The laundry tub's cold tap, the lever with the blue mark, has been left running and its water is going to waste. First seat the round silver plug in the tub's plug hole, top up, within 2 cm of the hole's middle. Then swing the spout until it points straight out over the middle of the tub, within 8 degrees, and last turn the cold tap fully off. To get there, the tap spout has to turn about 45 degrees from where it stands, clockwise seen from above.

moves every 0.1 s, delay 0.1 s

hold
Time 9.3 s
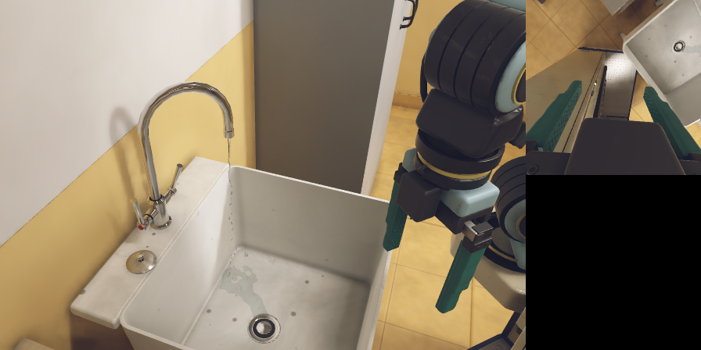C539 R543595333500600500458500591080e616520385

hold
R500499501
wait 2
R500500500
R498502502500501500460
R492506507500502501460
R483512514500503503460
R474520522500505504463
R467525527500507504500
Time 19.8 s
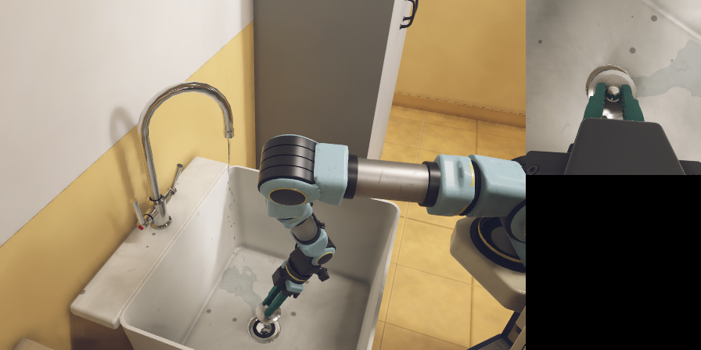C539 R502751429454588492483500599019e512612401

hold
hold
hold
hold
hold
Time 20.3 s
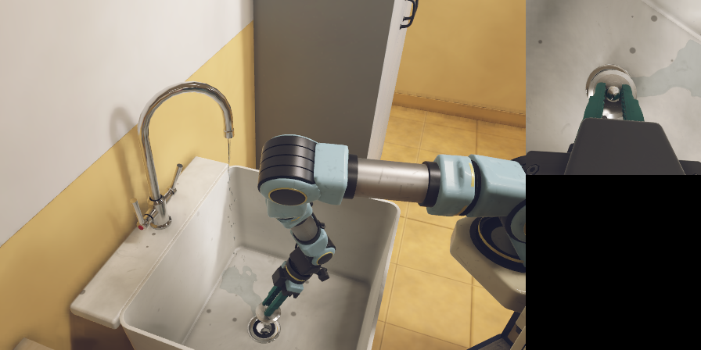C539 R502751429454588492483500599019e512612401

hold
R499507499
R498515498
R497522497
R496526497
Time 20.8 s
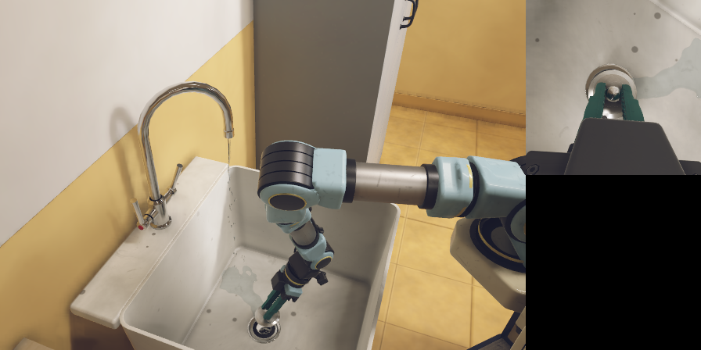C539 R501757428454588492483500599019e512618401

R497524498
R499517499
R500513500
R500511500
R500507500
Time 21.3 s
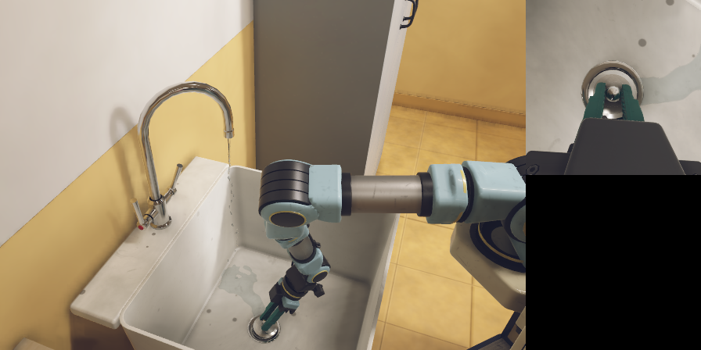C539 R500767427454588492483500599019e512627402

hold
hold
hold
hold
hold
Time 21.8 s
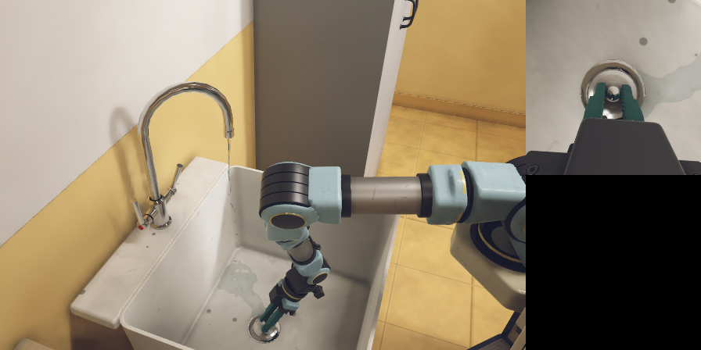C539 R500767427454588492483500599019e512627402

R500501500500500500515
hold
hold
R501499500
R501496500
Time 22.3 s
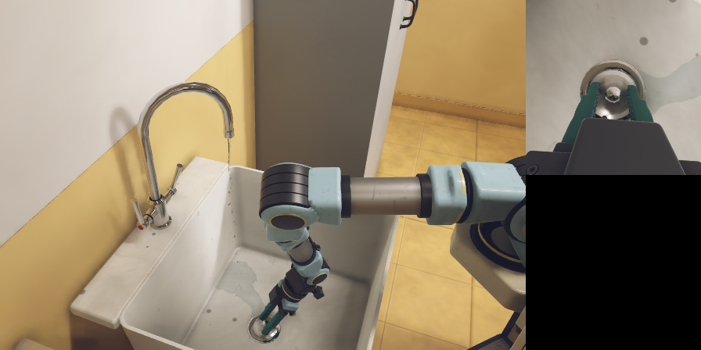C539 R500767427454588492484500599034e512628402

R502489500e499492495
R502478501500500500524
R503464503500499501500
R503453506499499502500
R501448511499499504500
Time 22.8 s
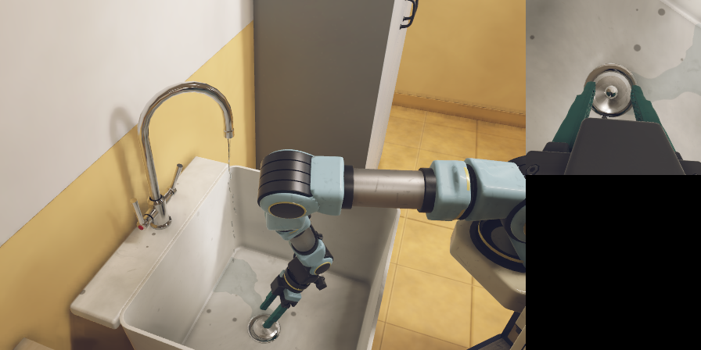C539 R502753429453588492483500598054e512615402

R498446515499500505500e506455510
R498446518498500506500e509458514
R497446520498499507500e511459517
R496447521499498507500
R495447520499498507500
